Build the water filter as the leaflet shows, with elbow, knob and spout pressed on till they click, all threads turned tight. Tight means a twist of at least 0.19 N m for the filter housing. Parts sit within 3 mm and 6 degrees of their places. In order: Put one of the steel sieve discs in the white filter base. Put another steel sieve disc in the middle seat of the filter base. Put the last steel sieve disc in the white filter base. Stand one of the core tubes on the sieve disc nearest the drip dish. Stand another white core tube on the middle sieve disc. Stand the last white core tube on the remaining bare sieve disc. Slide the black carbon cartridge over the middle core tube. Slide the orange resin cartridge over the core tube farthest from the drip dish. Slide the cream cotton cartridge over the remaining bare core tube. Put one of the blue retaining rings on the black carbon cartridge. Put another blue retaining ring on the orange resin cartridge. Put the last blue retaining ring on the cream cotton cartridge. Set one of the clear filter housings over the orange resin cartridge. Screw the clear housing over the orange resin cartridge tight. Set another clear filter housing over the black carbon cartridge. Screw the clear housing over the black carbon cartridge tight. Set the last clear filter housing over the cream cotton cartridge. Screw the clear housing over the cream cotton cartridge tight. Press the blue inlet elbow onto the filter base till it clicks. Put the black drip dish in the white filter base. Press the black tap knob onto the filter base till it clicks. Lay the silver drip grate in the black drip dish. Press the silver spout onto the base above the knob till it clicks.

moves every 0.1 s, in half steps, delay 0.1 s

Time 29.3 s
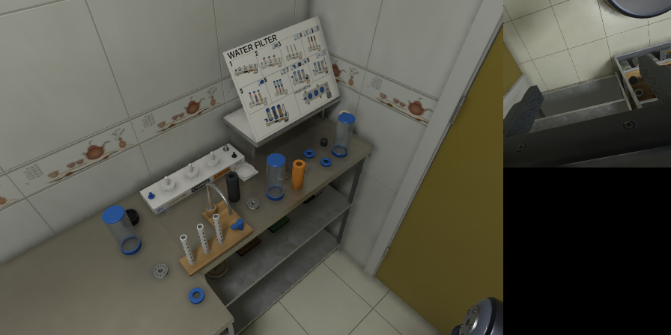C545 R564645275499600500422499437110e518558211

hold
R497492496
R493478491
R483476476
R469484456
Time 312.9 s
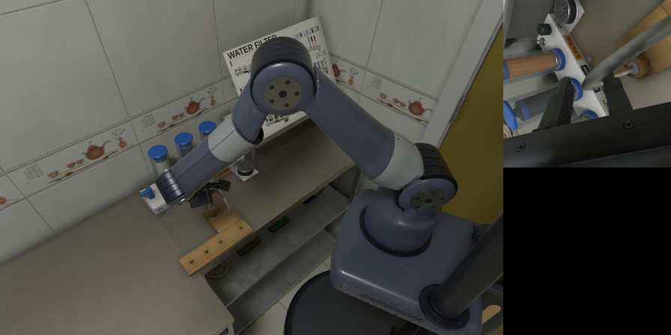C545 R470668407517572567525562426025e514561365

hold
hold
hold
R504496500
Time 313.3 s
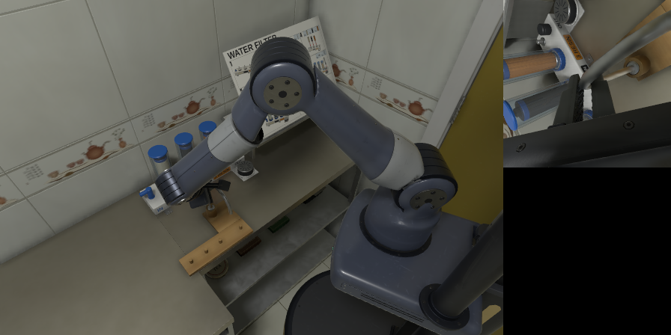C545 R470668407517572567525562426012e514562365

R502480500
R502464502
R502448502
R508440503
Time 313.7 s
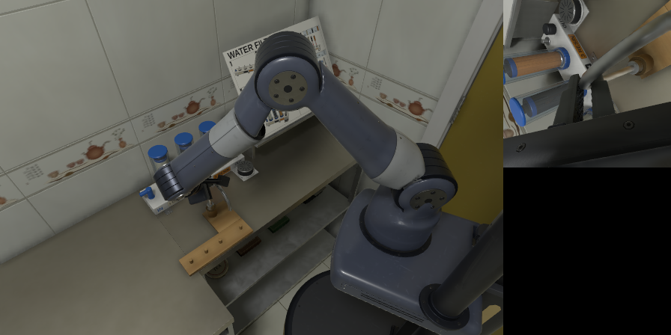C545 R470661407517572567525562426012e518558365

R527436511
R549438526
R563450548
R566464569
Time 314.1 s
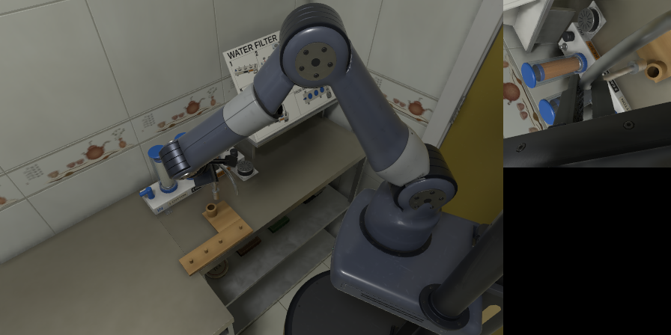C545 R479648413517572567525562426012e529547368

R556478585
R541486594
R524490600
R511494604
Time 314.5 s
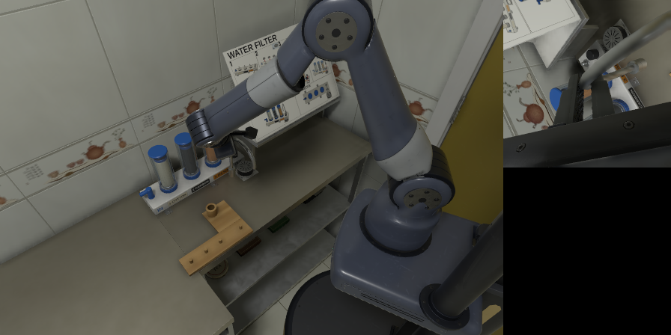C545 R488645430517573567525562426012e535544374

R499500607
R489502603
R479506602502498500500
R472510599
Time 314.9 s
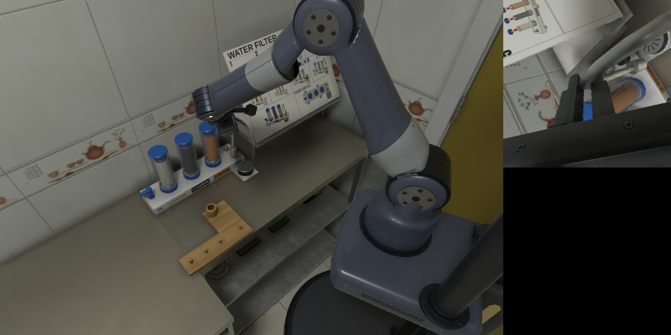C545 R486646455517573567525562426012e533549388

R467516593
R466520582
R475524557
R482526536
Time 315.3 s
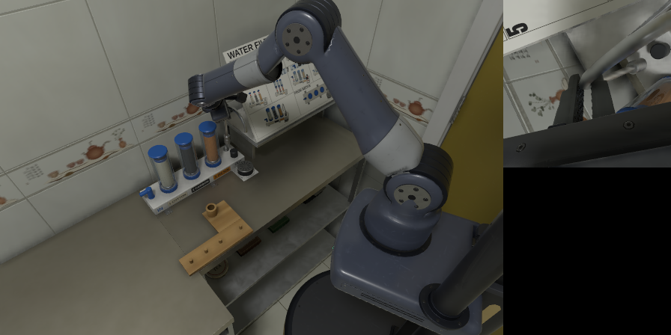C545 R479650473517572567526562426012e527558398

R490520517
R497512506
R500506500
R500504498
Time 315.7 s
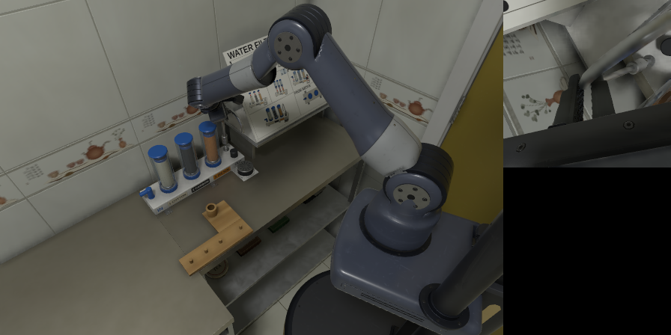C545 R478654476517572567526562426012e525561400

hold
hold
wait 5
R504508498
R504518500500500498500
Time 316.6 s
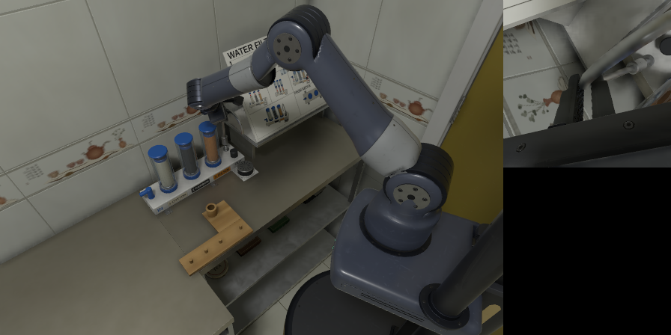C545 R478654476517572567526562426012e525562400

R504522500
R502522498
R502526498
R502524500
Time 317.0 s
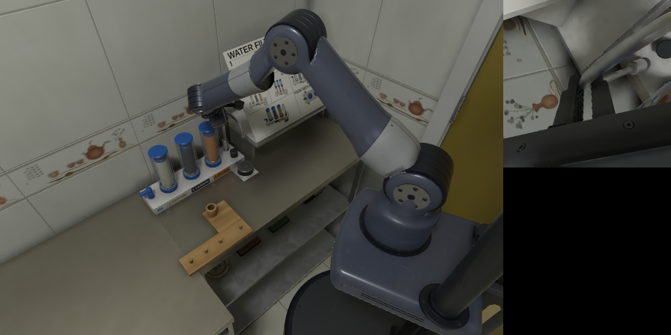C545 R478660476518572567526562426012e523565402

R502522500
R502532500
R504532500
hold
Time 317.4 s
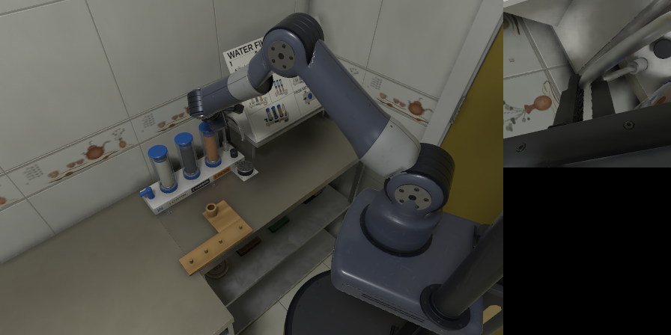C545 R478661475518571568526563427012e522566402

hold
R504518502
R504508502
R504500502
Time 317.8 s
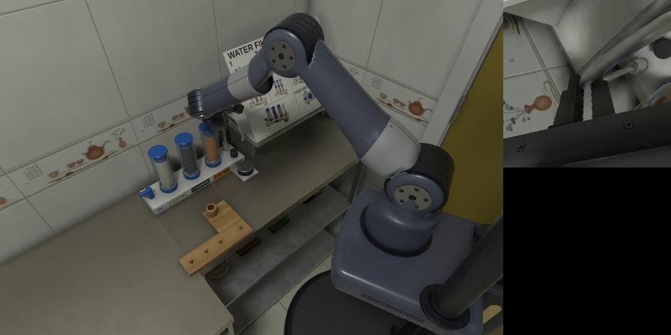C545 R478661475518571568526563427012e522566401

R504496502
R504494502
hold
hold
R502498500500500500500
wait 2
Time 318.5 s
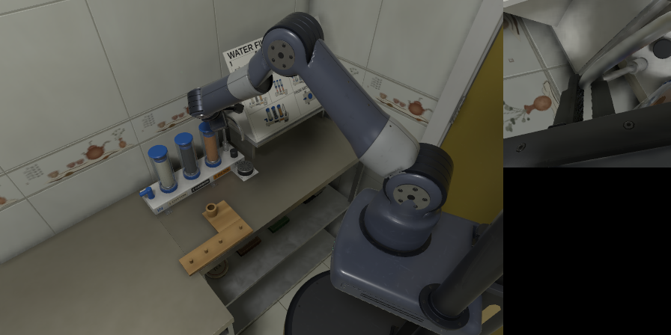C545 R478661475518572567526563427012e523565401

hold
R502498500
hold
hold
hold
R502498500500500500511
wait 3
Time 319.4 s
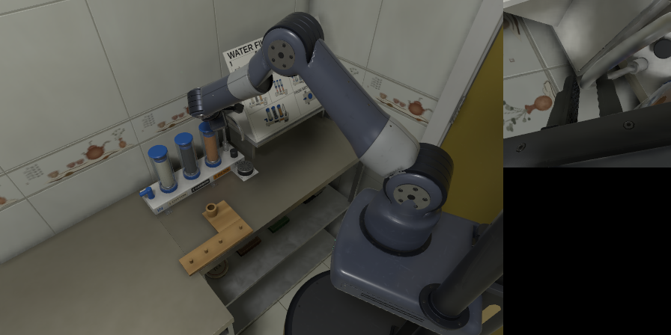C545 R478661475518572568526563427023e523565401

R502498496
R501488490498500500500
R500476484
R497468475
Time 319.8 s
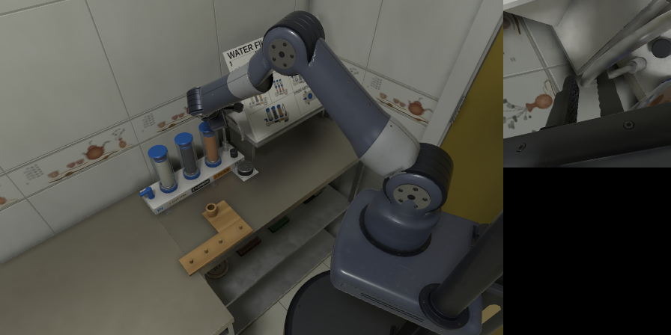C545 R477658474518572567526562426023e523564400

R496464469
R499462462
R500458454500500500525
R501450440
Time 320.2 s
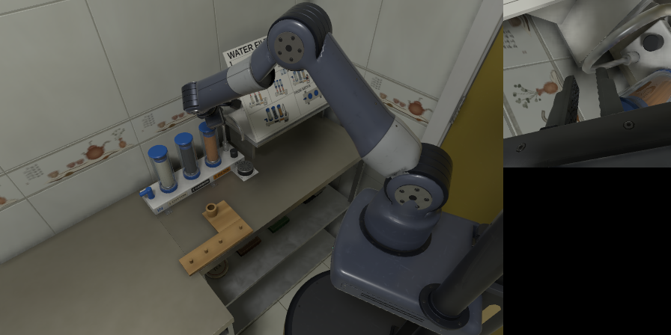C545 R476650465518572567526562426028e526558394

R502446434
R503450440
R504460450
R502472466
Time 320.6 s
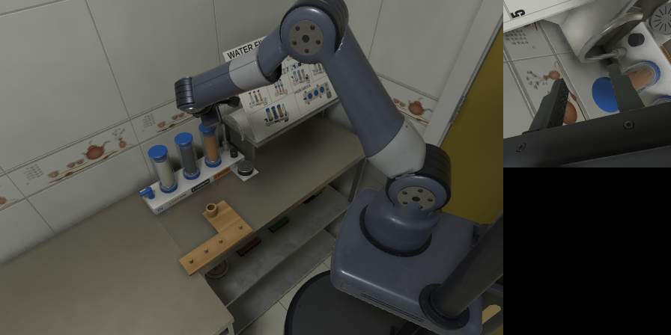C545 R476640452518572567526562426048e530550386

R502484482
R503492492
hold
hold
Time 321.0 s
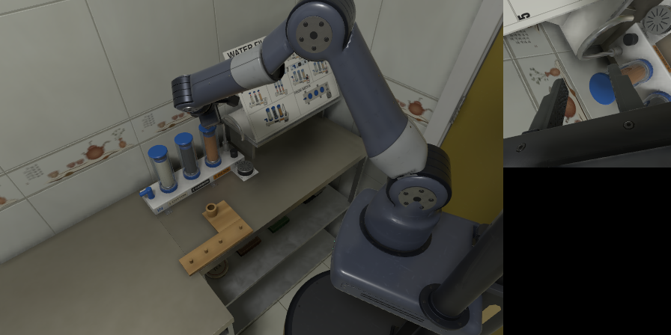C545 R477638450518572567526562426048e531549384

hold
hold
hold
hold
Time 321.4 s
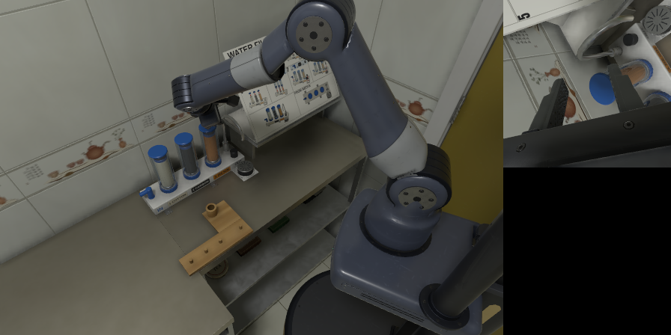C545 R477638450518572567526562426048e531549384

hold
hold
